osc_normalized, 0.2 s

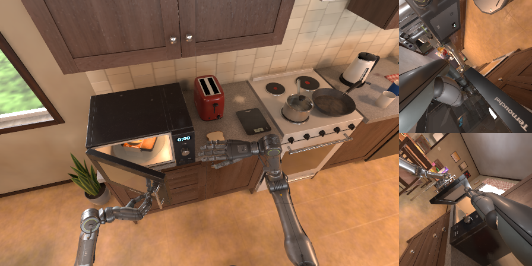R 617 -24 1101, 34 47 -81, 0 86 50, 33, tips 66 124 88, 32 171 115, 5 179 127, -21 173 115, -47 144 104. L 575 342 996, 72 -69 -12, 69 68 25, 0, tips 17 -50 147, 25 -61 149, 4 -59 148, -15 -61 145, -33 -64 130. Camera 118 207 1952, 62 -16 -77, -25 -97 0

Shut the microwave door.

[0.000, 0.000, 0.000, 0.000, 0.000, 0.000, 0.42, 0.000, 0.000, 0.000, 0.000, 0.000, 0.000, 0.000, 0.000, 0.000, 0.000, 0.000, 0.000, 0.000, 0.000, 0.000, 0.226, -0.152, -0.010, -0.165, 0.053, 0.130, 1.00, 0.018, -0.162, -0.083, -0.010, 0.088, -0.040, 0.006, 0.043, -0.025, 0.000, 0.000, 0.000, 0.000, 0.000, 0.000]
